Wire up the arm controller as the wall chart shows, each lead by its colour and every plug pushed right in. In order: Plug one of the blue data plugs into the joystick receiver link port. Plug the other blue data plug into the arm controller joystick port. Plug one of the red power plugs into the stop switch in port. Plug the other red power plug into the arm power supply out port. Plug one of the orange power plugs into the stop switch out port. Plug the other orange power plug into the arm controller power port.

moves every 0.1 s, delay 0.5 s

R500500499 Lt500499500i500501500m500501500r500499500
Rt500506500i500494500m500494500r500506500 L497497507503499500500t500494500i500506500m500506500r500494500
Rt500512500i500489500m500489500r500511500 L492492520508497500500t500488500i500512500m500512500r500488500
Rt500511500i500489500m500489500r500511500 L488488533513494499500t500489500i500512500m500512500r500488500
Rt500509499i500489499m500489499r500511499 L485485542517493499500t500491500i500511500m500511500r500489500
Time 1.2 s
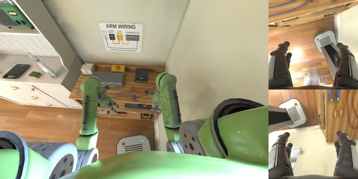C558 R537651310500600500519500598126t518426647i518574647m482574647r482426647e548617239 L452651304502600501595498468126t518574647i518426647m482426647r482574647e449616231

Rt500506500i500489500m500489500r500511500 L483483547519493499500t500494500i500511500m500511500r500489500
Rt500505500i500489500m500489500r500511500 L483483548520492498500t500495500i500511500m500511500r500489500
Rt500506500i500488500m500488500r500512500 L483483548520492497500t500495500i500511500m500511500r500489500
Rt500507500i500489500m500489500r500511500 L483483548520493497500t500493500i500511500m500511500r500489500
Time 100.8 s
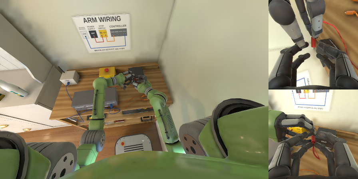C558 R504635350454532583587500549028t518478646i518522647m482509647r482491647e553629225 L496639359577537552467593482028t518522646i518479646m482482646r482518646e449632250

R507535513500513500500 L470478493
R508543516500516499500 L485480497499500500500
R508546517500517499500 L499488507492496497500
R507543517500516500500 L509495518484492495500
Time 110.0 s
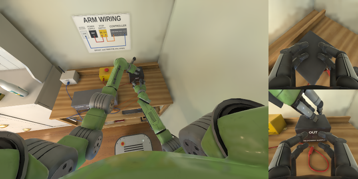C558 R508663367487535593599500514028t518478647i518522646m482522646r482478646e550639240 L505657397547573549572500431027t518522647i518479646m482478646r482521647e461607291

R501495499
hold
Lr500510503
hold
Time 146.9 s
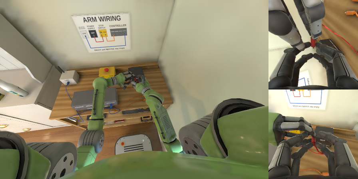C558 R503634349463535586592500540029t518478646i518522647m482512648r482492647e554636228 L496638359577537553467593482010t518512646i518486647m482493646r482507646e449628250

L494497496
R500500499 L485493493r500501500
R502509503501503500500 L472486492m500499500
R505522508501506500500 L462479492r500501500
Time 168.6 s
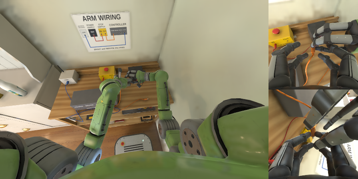C558 R486637357412537530463407508007t518488646i518511647m482506646r482494646e546634264 L482633348517565574598500478072t518544646i518456647m482478647r482522647e450622234

Lm500507499r500493499
Lm500506499r500494499
hold
Lr500497499
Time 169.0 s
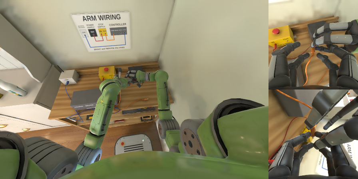C558 R486637357412537529463407508007t518488646i518511647m482506646r482494646e546634264 L482633348517565574598500478072t518544646i518456647m482482648r482518648e450622234

Lr500495498
Lr500493497
Rt500505499i501494498m500495498r500505498 Lm500503499r500492496
Rt500502499i500498499m500498499r500502499 Lm500505498r500491496
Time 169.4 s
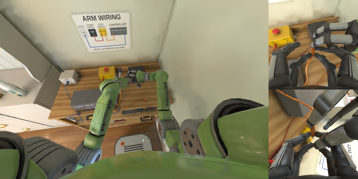C558 R486637357412537529463407508007t518488646i518511647m482506646r482494646e546634264 L482633348517565574598500478072t518544646i518456647m482489647r482510647e450622234

Rt500499500i500501500m500501500r500499500 Lm500508497r500491496
Ri500501500r500499500 Lm500510496
Rt500498500i500502500m500502500r500498500
Rt500497500i500502500m500503500r500498500 Lm500510496
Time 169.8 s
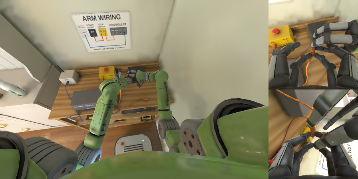C558 R486637357412537529463407508007t518488646i518511647m482506646r482494646e546634264 L482633348517565574598500478072t518544646i518456647m482490647r482510647e450622234

Rt500494500i500506500m500508500r500493500 Lr500492497
Rt500492500i500508500m500512500r500488500
Rt500495500m500511501
Rr500492501
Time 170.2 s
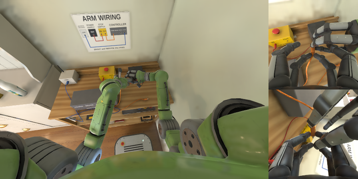C558 R486637357412537529463407508010t518487647i518512647m482507646r482492646e546634264 L482633348517565574598500478072t518544646i518456647m482490647r482508647e450622234

hold
Rr500498500
R502499499m500501500
R509496498
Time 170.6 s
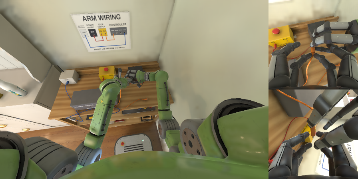C558 R486637357412537529463407508020t518481647i518517647m482514646r482487646e546634264 L482633348517565574598500478072t518544646i518456647m482490647r482509647e450622234

R518491498 L498501500
R531484500 L488508506500497500500
R539478503 L476516514499493500500
R529482502 L466524521499490500500
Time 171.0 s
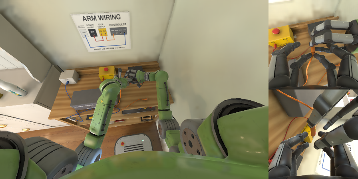C558 R486637357412537529463407508027t518479647i518521647m482521647r482479647e546634264 L482633348517565574598500478072t518544646i518456647m482490647r482509647e450622234

R514488500499500500500 L459528524499489500500
R506489498494503500500 L455531525500488500500
R506488497489508500500 L455531525500487500500
R507489499483513501500 L457532526500487501500
